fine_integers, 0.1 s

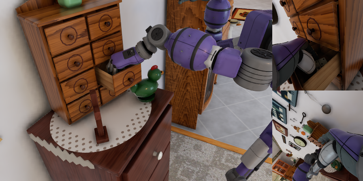R 262 -364 343, 55 83 -1, 83 -55 3, 96, tips 15 -12 123, 21 106 124, 4 106 125, -13 107 122. L 628 -274 129, 22 -36 -91, -97 -2 -23, 12, tips 15 -28 124, 15 -67 125, 6 -44 68, -10 -42 60. Camera 769 439 564, -23 -78 -58, -95 32 -5
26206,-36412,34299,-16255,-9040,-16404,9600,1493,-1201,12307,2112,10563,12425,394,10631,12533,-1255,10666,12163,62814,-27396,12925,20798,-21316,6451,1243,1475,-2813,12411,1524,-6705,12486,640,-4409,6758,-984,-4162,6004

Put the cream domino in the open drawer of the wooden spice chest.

26209,-36399,34291,-16254,-9037,-16401,9600,1492,-1201,12307,2112,10562,12425,393,10631,12533,-1256,10666,12164,62786,-27379,12943,20798,-21313,6443,1247,1475,-2713,12411,1524,-6805,12485,637,-4413,6775,-984,-4160,6013
